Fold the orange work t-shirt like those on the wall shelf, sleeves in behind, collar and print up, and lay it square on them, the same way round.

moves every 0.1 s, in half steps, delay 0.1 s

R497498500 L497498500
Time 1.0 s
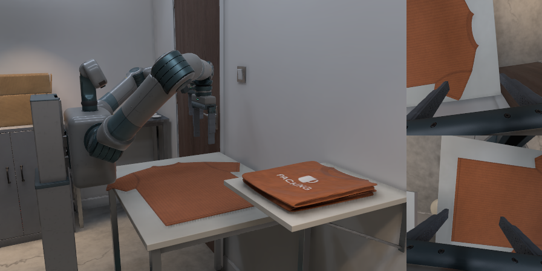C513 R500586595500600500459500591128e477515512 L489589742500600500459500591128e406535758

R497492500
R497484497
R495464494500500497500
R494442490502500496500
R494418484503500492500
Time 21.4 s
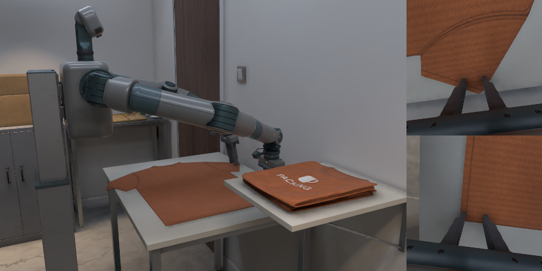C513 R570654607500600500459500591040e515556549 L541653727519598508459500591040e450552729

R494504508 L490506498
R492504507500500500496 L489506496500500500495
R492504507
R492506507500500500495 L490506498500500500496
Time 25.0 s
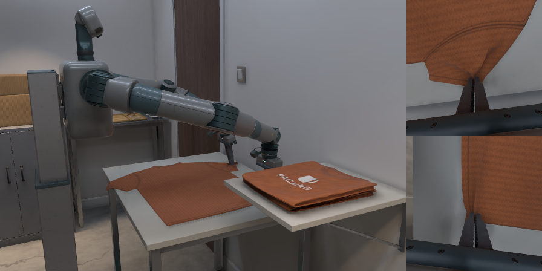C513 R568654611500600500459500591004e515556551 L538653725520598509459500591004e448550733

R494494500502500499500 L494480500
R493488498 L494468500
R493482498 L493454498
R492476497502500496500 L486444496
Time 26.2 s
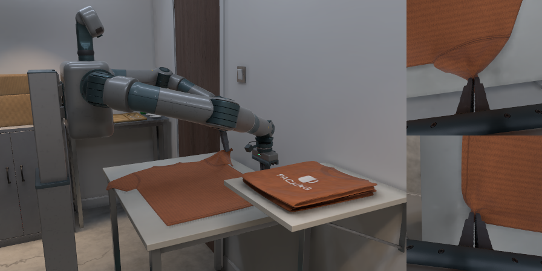C513 R564645609506600503459500591004e514550540 L530632722520598509459500591004e442533744

R471474488503500492500 L441446475500500500500
R468476485503500492500 L437450473502500499500e473452524
R467478486503500492500 L434454470
R466478485505500490500e489488460 L431458470502500499500
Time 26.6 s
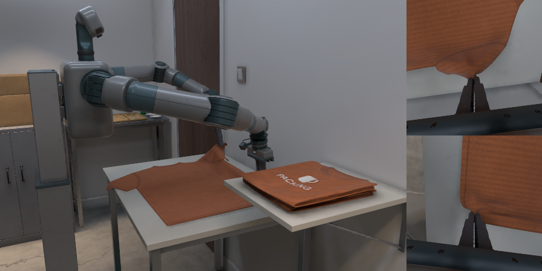C513 R560641607510599504459500591004e512548533 L521623718521597509459500591004e437525749

R464480486505500490500e487486458 L428462469
R464482483505500490500 L424468468500500497500
R463484485505500490500 L423472466500500497500
R463486485505500490500 L422476465502500496500
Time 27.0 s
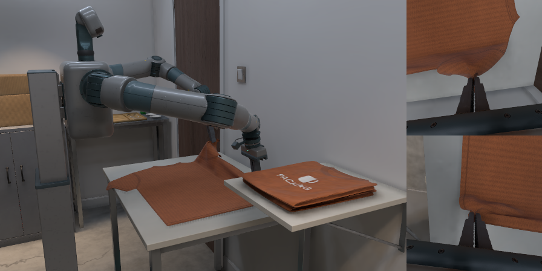C513 R555638604516599507459500591004e510546526 L510617713522597510459500591004e432518753

R461490483505500490500 L422482465502500496500
R460492482505500490500 L420488466502500496500
R460494482505500490500 L420492466502500496500
R461496483506500489500 L422498465502500496500
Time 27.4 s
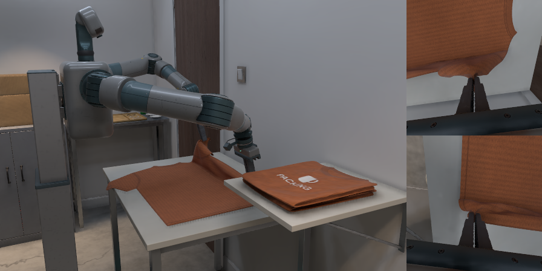C513 R549637602521597509459500591004e507545519 L498614707525596511459500591004e427515756

R463498485506500489500 L423502466503500495500e489500509
R464500483505500488500 L423510466503500495500e497504503
R463502485505500488500 L426514466503500492500
R464506483505500488500 L427520468503500492500
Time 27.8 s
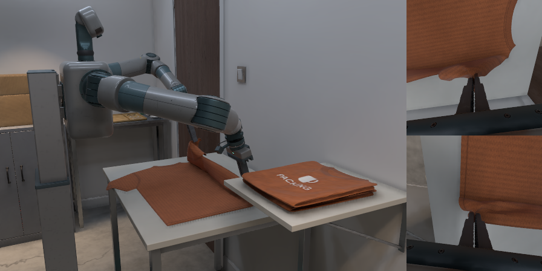C513 R544636599527595513459500591004e504546512 L486614702528595513459500591004e425515758

R466508485507500486500 L428524469503500492500
R468510485507500486500 L433530471503500492500
R468512488507500486500 L435534471505500490500
R471514488507500486500 L440540473506500489500
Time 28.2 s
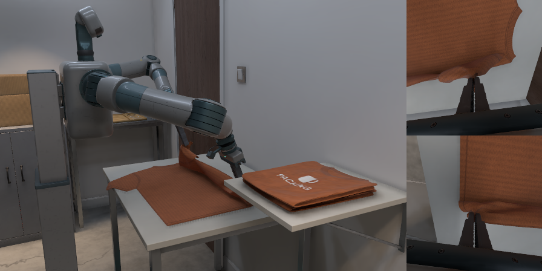C513 R539638596534593515459500591004e500548507 L475618697532594515459500591004e425519758

R472516490507500486500 L444544475506500489500
R475518490507500486500 L449548478505500488500
R477518488507500486500e484516482 L453550480507500486500e520574483
R479520491507500486500e485518486 L457554481505500485500e523580480
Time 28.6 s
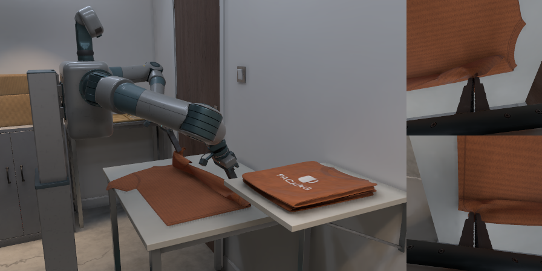C513 R535640594541589519459500591004e497551503 L466625692538591518459499591004e428529757

R481520493505500485500e487520488 L463556485507500483500
R485522495505500485500e486526491 L468558488507500483500
R486524496507500483500e486526491 L472558490508500482500
R489522496507500486500 L478556493507500483500
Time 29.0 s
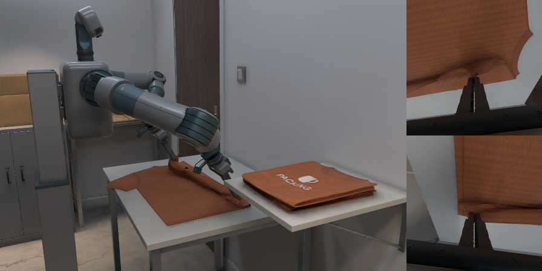C513 R532644593548585522459500591004e495554500 L461634690545587521459500591004e432542753

R490520498507500486500 L483550493507500483500e510572475
R494516500505500490500 L490542495505500488500e527536464
R494514500503500492500 L493534498505500490500e550496451
R498508501503500495500 L497524500503500492500e562470443
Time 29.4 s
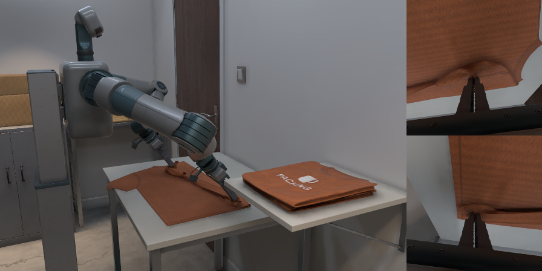C513 R530648592554581524459500591004e493558499 L458643688553582524459500591004e434554749

R497506500502500496500 L497516500e561460442
Le543468458
hold
L497500503
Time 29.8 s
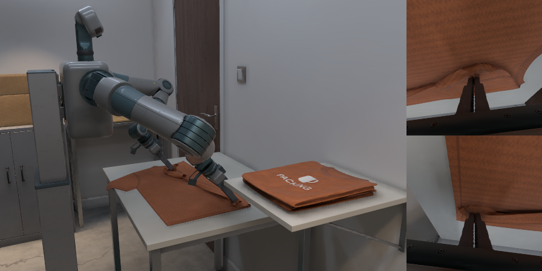C513 R530649592556579525459500591004e492559499 L458646688556579525459500591004e443550740

hold
hold
hold
hold
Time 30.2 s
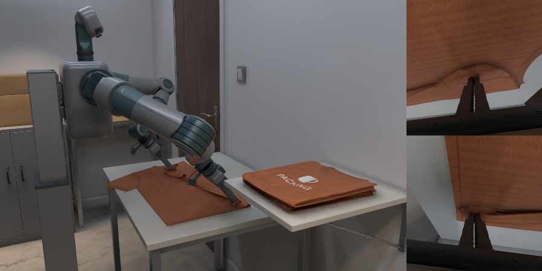C513 R530649592556579525459500591004e492559499 L458646688555579525459500591004e444549739

hold
R500498500 L498500501
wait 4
R500496503 L501492502e494498505
R503492503 L505484503e488494516
R507486505 L514468507e477486531
R511480506500500497500 L522454513500500503500e463478546
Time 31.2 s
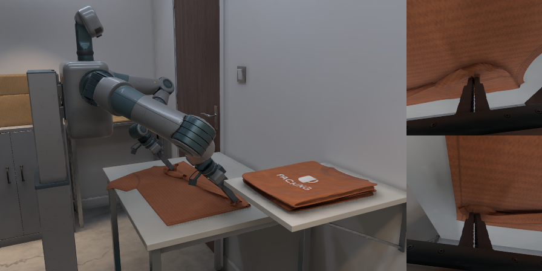C513 R531649593556579525459500591004e492559499 L458646688555579525459500591004e443548740

R516474510 L533440516e452472558
R520470511502500496500 L540432521e446470560
R525470513 L548430525498500501500e452456552
R526472512502500496500 L552432526498500501500e463440543
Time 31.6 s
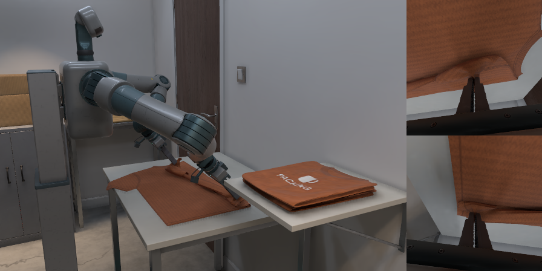C513 R533646594557578526459500591004e493558499 L463638691554580525459499591004e437545748

R527474513502500496500 L555440527497500503500e474428528
R527478513502500496500 L556446525
R529480515502500493500 L560452527
R532482515505500490500 L563458530500500497500
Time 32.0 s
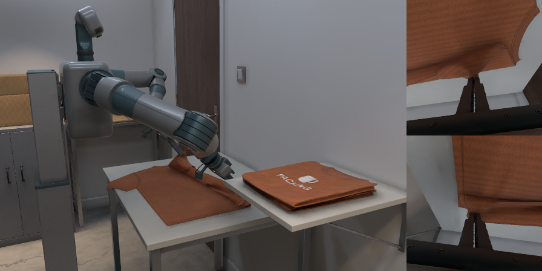C513 R538642596558577526459500591004e494556500 L472628695553581524459500591004e432535754

R533482516505500488500 L566460533
R533484516505500488500 L569464533502500496500
R534486518505500488500 L573466535502500496500
R534486518505500490500 L574470536502500496500e494466500
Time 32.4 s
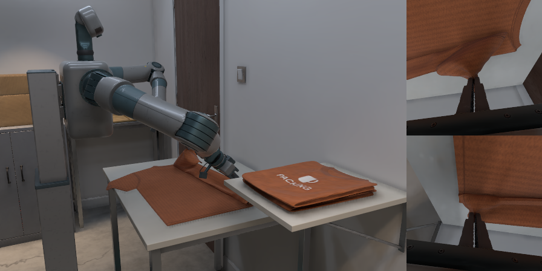C513 R543639598563573528459500591004e494557501 L482622700554581524459500591004e429527756

R533488516505500490500 L573474535502500496500e499470496
R530490513505500490500 L567480532502500496500
R523494512503500492500 L552486524502500496500
R515496508 L536492517
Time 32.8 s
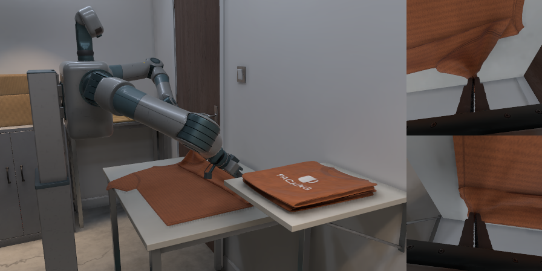C513 R549638601566569530459500591004e495558503 L494618705555579525459499591004e429521756

R507496505502500496500 L514496509500500497500
R500496503502500496500 L498500501
R494496500503500495500 L482504494500500497500
R489496496503500492500 L470508489
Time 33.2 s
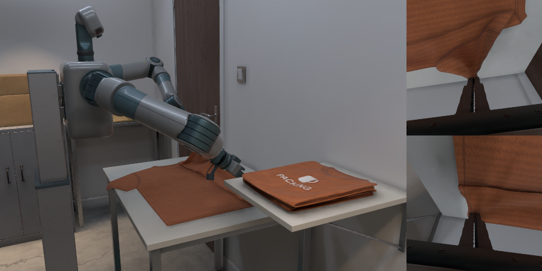C513 R551638602568567531459500591004e495559503 L499617707556579526459500591004e429521756

R488496495505500490500 L460512484
R485496495504500489500 L456514483502500496500
R485496495505500488500 L456518480
R482498494505500488500 L457522481502500496500
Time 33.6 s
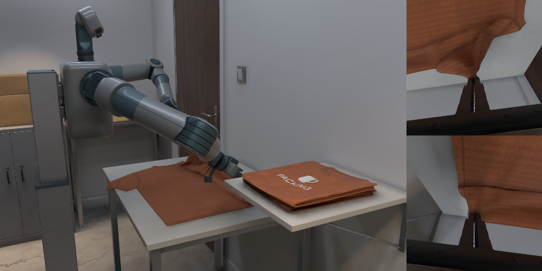C513 R550637601571563532459500591004e494561502 L494619705557578526459500591004e429524756

R481498493505500488500e489514494 L459524483
R482498492505500488500e489512494 L460526484502500499500
R482500492505500488500e490512495 L463530485502500499500
R481500493505500488500 L466532485
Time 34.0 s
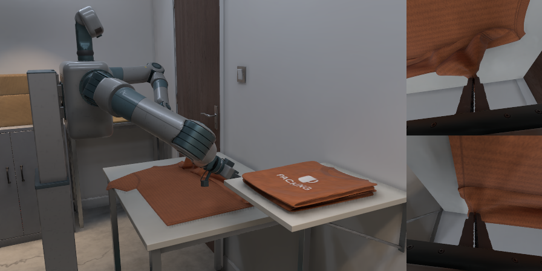C513 R547637600575557534459500591004e492563500 L488622702558577526459500591004e430529756

R481504493505500488500 L467536486
R481506493507500486500 L468538488500500497500
R479512491507500486500 L470542489e508544488
R478516493505500488500 L472544490
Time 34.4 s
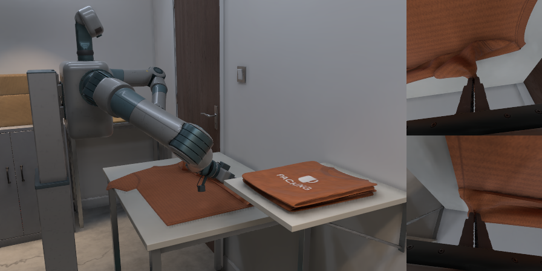C513 R545638599579551535459500591004e490566499 L483628700559576527459500591004e431535754

R479518494506500489500 L477542491502500499500
R482518494505500490500 L481540493
R485514495503500492500 L485532495
R489508496 L489522496
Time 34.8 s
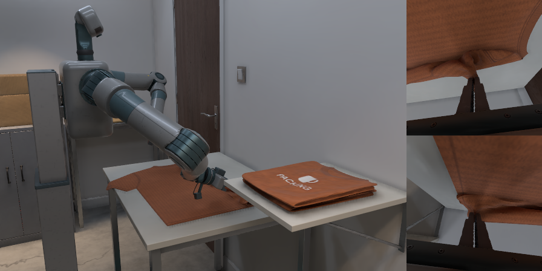C513 R542641597582545537459500591004e487570498 L479635698560575527459500591004e432542753

L493512498
R494500500502500499500
hold
hold
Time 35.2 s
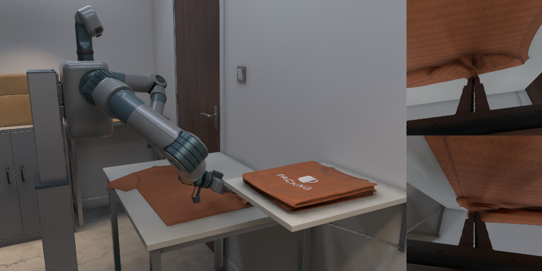C513 R541642597583542537459500591004e486572498 L478638697560575528459499591004e432545752

L497498500
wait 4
R501496502498500501500 L501494504
R503496503498500504500 L507486505
R510494505495500510500 L518476511497500503500
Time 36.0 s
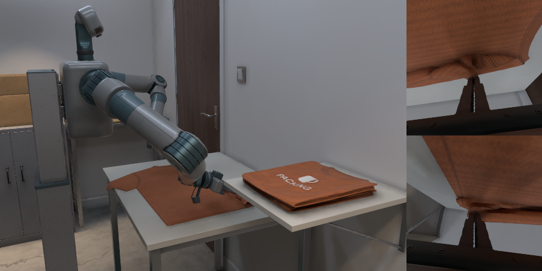C513 R540643597583542537459500591004e486572498 L478638697560575527459499591004e432545752

R512492508492500515500 L526466515497500505500
R516490510491500521500 L537456521495500507500
R519488510490500525500 L544454526495500507500
R520488511488500526500 L549454526495500507500
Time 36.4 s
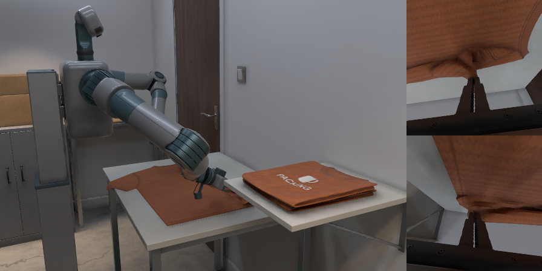C513 R542642598579549536459500591004e488569499 L482634699558577527459500591004e431539754

R522490513488500526500 L552458526494500508500
R522494513488500526500 L552466526495500510500
R522496513488500526500 L553474528495500510500e497450500
R522498513487500527500e538462531 L553484528495500510500e502458496
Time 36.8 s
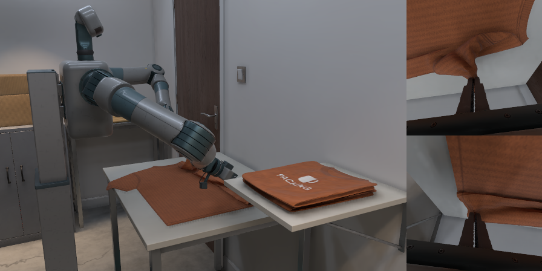C513 R546641600572562532459500591004e492563501 L490627704554580524459500591004e429529756

R522500513487500527500e539462535 L555492529495500510500
R522502513487500527500e538462538 L556502528494500511500
R522502513488500526500 L557508530495500512500
R520502511488500526500 L557514530493500514500
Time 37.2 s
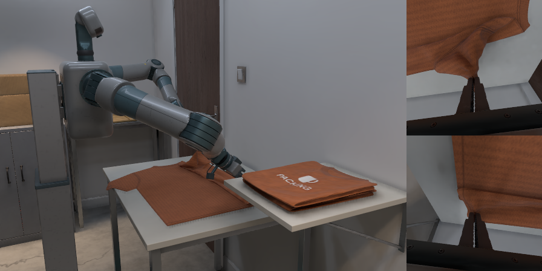C513 R550641602561574528459500591004e498557506 L499626708549584522459500591004e430523755

R520504511488500526500 L560516530493500514500e515506487
R522504513488500529500 L559518528492500512500e512526492
R520504514488500529500 L559522528492500512500e515530490
R522502516487500527500 L557524530494500511500e519530486
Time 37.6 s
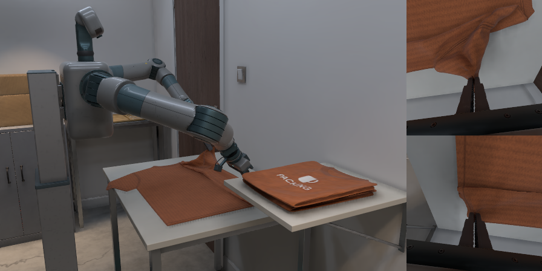C513 R554642603550584522459500591004e502553512 L509629713542588519459500591004e432523753

R520504514488500526500 L556528528495500512500
R522504513488500526500 L555528527495500512500
R523504512488500526500 L554528525495500512500
R523510512488500526500 L552532524494500511500
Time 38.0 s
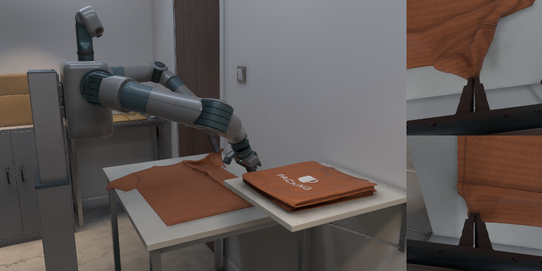C513 R558643606537592516459500591004e507549520 L518633717536592516458500591004e435527750

R525512513488502526500 L552536524494500511500
R523518514488500526500 L549542523493500514500
R523520514488500526500 L548544522495500512500
R523524514487500525500 L545546522495500512500
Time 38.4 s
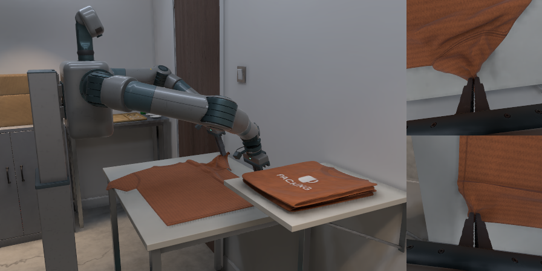C513 R562646607522597510459500591004e511548530 L527639721529595513458500591004e441533745

R522526513487500525500 L543548519495500510500
R520526511488500523500 L534548515495500510500
R516524510490500522500 L529544512495500507500
R511518509493500517500 L519534510497500505500
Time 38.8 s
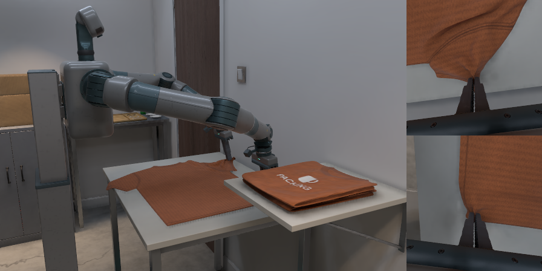C513 R566650609508600503459500591004e514551542 L535647724522597510459500591004e446542738

R507512508495500510500 L512524505
R501506504497500505500
L501504502
hold
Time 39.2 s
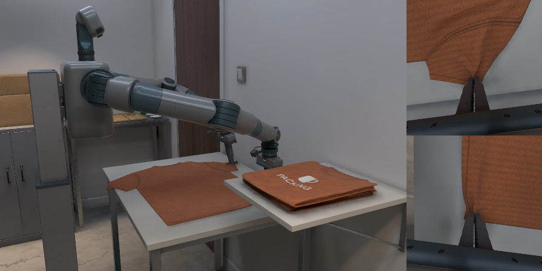C513 R568653611501600500459500591004e515554551 L538652725520598508459501591004e448548734

hold
hold
hold
R497502500 L497502500
R497504500 L496504501
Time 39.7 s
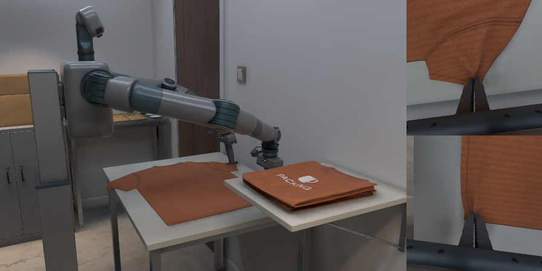C513 R568653611500600500459500591004e515554551 L538652726520598508459501591004e449548733

R497506500
R498504501 L496498501
R497504500 L497498500
R497502500500500500510 L497498500501500502510
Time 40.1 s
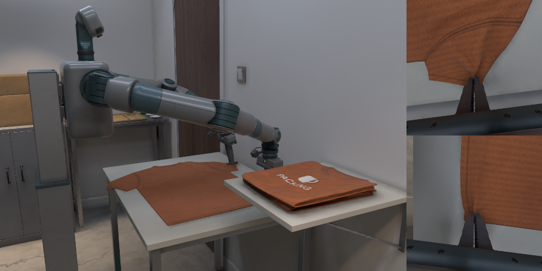C513 R568654611500600500459500591004e515554552 L538653726520598508459501591004e449549733

R500502497500500500506 L501500502501500502506
R500502494500500500505 L504500502500500500505
R501500492 L505498503
R501500492500500500506 L504498502500500500506
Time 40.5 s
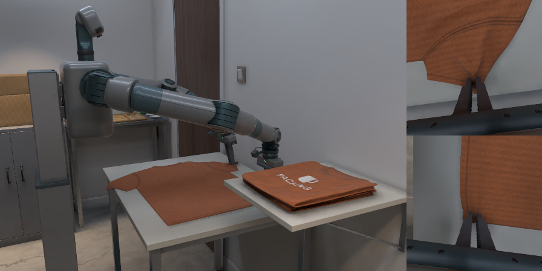C513 R568654611500600500459500591016e515554552 L538653726519598509459500591016e449549732

R501500492 L503498503
R501500492500500500506 L503498503500500500506
R501500492 L503498503
R501500492500500500506 L504498502500500500506
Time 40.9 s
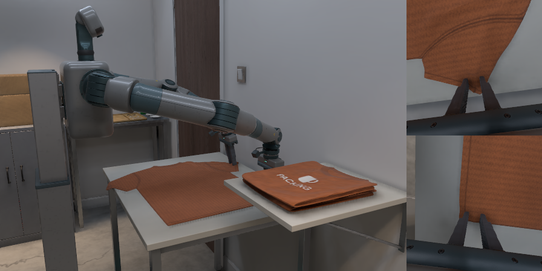C513 R569654609500600500459500591028e515555551 L539653726519598509459500591028e450550731

R501500492 L504500502
R501500492499500498506 L504500502500500500506
R501500492 L503500503
R501502492499500498507 L501498502500500500506
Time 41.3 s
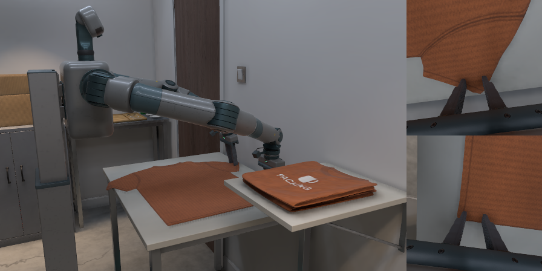C513 R569654608499600500459500591039e515555551 L540653727519598509459500591040e450550730

R501500492 L501500502
hold
hold
L498500501
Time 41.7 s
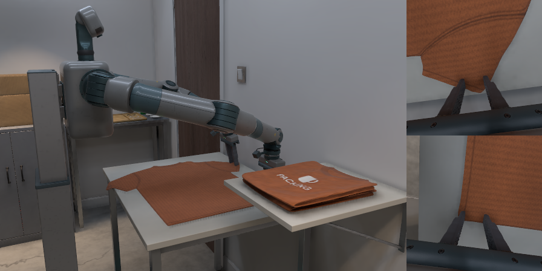C513 R570654608500600499459500591046e515554550 L541653727519598508459500591046e451551729

hold
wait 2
R497494497500498500500 L494494500499498498500
R497486497500492500500 L493484498499492498500
R496470495502484499500 L489470496500484500500
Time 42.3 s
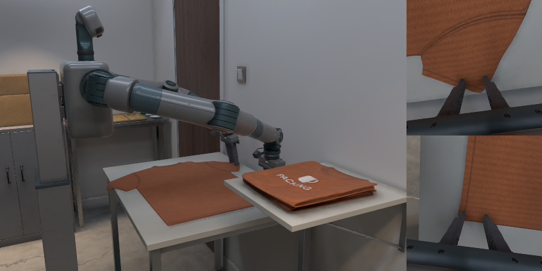C513 R570654607500600499458500591046e515554550 L541653727519598508458500591046e451551729

R495458497502476499497 L485456495498476501497
R495458497502468499500 L482456492497468503500
R493468495500462500500 L482466492495462504500
R496480495500458500500 L482480492495458504500
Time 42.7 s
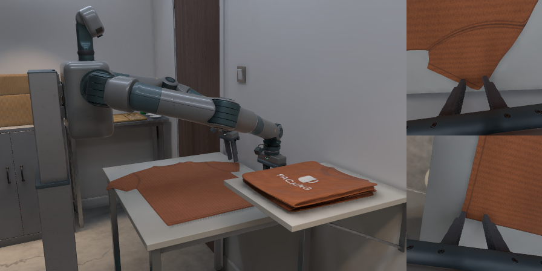C513 R569648607500600500446500584043e515552547 L539648726517598510446501584043e450546732

R497486497500456500500 L485486492495456504500
R497490497500456500500 L485490492495456504500
R495490497500456500497 L485490492495456504497
R495492497500458500500 L483490493494458505500
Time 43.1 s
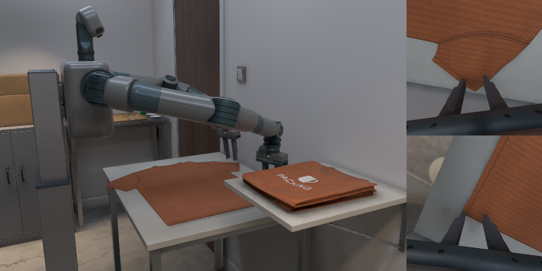C513 R569646606500600500428500569042e515551545 L537646725512599511428501569040e451544731

R496492495500458500500e501496504 L486490493493458504500
R496494495500458500500e504498510 L488492495494458502500
R496494495500456500497 L489494496494456502497
R496496495500456500500 L489496496495456504500
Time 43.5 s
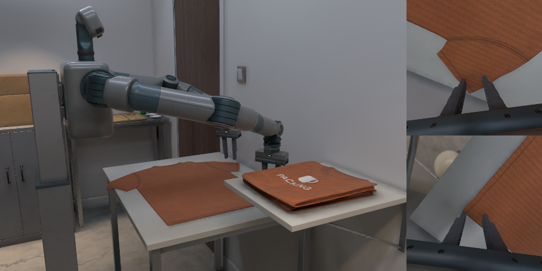C513 R569646605500600500414500550037e515550545 L536644724508599510414502550037e452544730

R496496495500456500500 L492498497495456504500
R496498495499456498500 L495498497494458502500
R496498495499458498500 L495498497494458502500
R495500494499458498500 L496500498493458501500
